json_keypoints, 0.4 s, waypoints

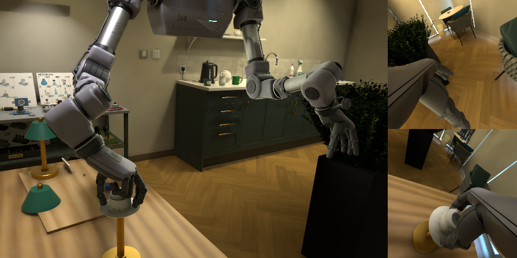R 458 -368 942, 1 -1 -100, 34 94 -1, 58, tips 15 10 124, 24 83 125, 5 83 125, -11 40 66, -27 38 59. L 534 281 1016, 19 -4 -98, 8 -100 5, 96, tips 15 12 123, 26 -105 124, 5 -106 125, -16 -106 122, -40 -102 103. Base. Camera 1093 -501 1303, -86 43 -27, 43 90 5
{"right": {"points": [457.4, -366.6, 1062.0, 445.3, -404.6, 942.3, 471.5, -331.5, 941.7], "thumb": [14.7, 10.3, 124.3], "index": [23.8, 82.8, 125.2], "middle": [5.0, 83.2, 125.1], "ring": [-11.3, 39.8, 65.6], "little": [-27.1, 37.7, 59.4]}, "left": {"points": [511.5, 285.9, 1134.0, 538.8, 223.7, 1019.3, 529.2, 339.2, 1013.1], "thumb": [15.0, 12.0, 123.1], "index": [25.9, -105.4, 124.4], "middle": [5.0, -106.2, 125.3], "ring": [-16.1, -106.4, 121.7], "little": [-39.7, -102.0, 103.2]}, "base": [0.0, 0.0, 0.000]}

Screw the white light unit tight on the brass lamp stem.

{"right": {"points": [459.1, -367.7, 1063.8, 471.3, -398.1, 943.8, 446.2, -337.7, 943.8], "thumb": [14.7, 17.1, 124.3], "index": [23.6, 75.8, 125.2], "middle": [5.0, 76.7, 125.2], "ring": [-11.4, 39.8, 65.7], "little": [-27.3, 37.3, 58.7]}, "left": {"points": [511.9, 286.2, 1134.2, 539.2, 224.0, 1019.6, 529.6, 339.4, 1013.3]}, "base": [0.0, 0.2, 0.000]}
